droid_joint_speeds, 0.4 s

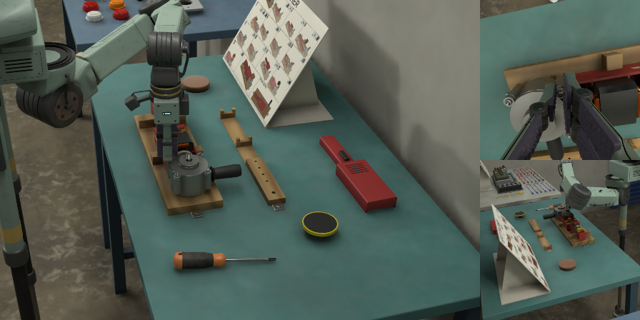R joints -36 103 62 137 60 99 85, 454 -167 102, 0 0 -100, 20 98 0, 8. Torso joints 619. Base. Camera 178 -1494 974, 26 79 -55, 95 -30 3

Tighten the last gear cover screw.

[-0.04, -0.01, -0.01, 0.01, 0.01, 0.01, 2.09, 1.00, 0.001, 0.000, 0.000, 0.000]
